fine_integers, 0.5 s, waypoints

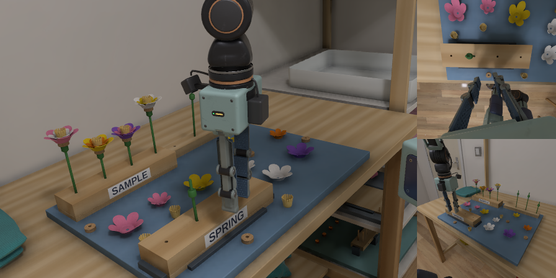R 288 307 114, 3 3 -100, 65 -76 0, 36. Base. Camera -259 545 470, 86 -32 -40, -38 -92 -10
28768,30687,11424,-29322,-10846,-620,3556,0,0,0

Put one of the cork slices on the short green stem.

28110,29591,4183,-30723,-6604,-49,3555,-9,5,0
